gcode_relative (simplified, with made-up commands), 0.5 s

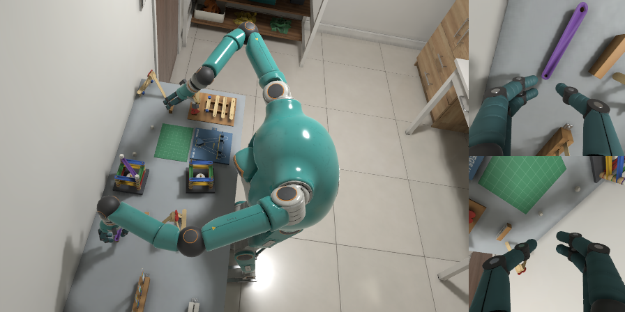R 454 -305 210, 54 -8 -84, 64 69 34, 30, tips 0 -24 145, 12 23 146, -12 22 146. L 611 238 61, 1 0 -100, -94 -33 -1, 27, tips 0 23 145, 12 -22 146, -12 -22 146. Base. Camera 362 792 1421, -12 -57 -81, -99 1 14

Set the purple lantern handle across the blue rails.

T1 G91 G1 X0.0 Y0.0 Z0.0 A0.0 B0.0 C0.0 S30.0
T2 G91 G1 X1.1 Y-5.2 Z-31.7 A0.1 B-0.4 C-1.4 S22.6
T2 M100 (thumb) 0.0 -0.3 0.9
T2 M100 (index) 0.0 0.7 0.1
T2 M100 (middle) 0.0 -0.5 0.3
